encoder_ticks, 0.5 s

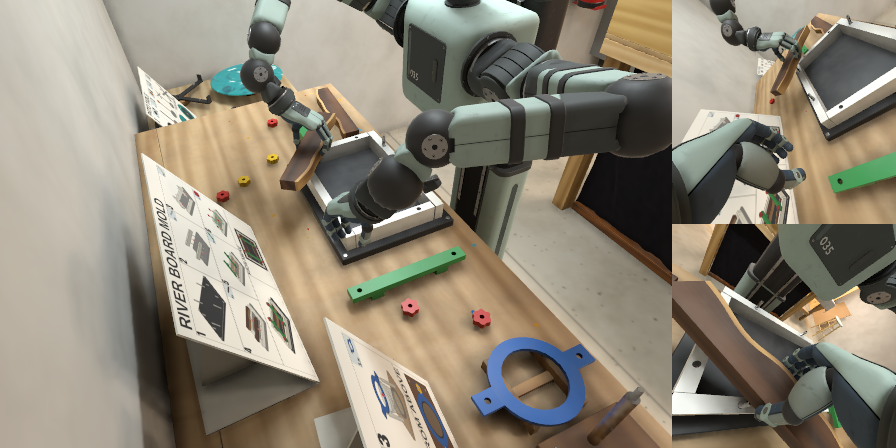R joints 127 17 41 103 19 -58 -135, 380 -60 128, 0 1 -100, -84 55 0, 50, tips 12 5 105, 17 67 105, 3 67 106, -11 66 102. L joints 150 69 31 111 46 -35 -110, 428 288 168, 0 -1 -100, -35 94 -1, 26, tips 13 -20 105, 18 -58 106, 4 -58 106, -11 -59 102. Torso joints 743. Base. Camera 612 758 681, -23 -69 -69, -92 38 -7
3497,2240,2514,3223,2259,1387,507,50,12,5,105,17,67,105,3,67,106,-11,66,102,3758,2832,2403,3311,2572,1648,800,26,13,-20,105,18,-58,106,4,-58,106,-11,-59,102,743,0,0,2048

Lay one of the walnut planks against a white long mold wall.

3510,2080,2538,3184,2225,1312,412,35,13,34,101,18,52,102,4,59,104,-10,62,101,3758,2832,2403,3311,2572,1649,801,25,13,-20,105,18,-58,106,4,-58,106,-10,-59,102,743,0,0,2048
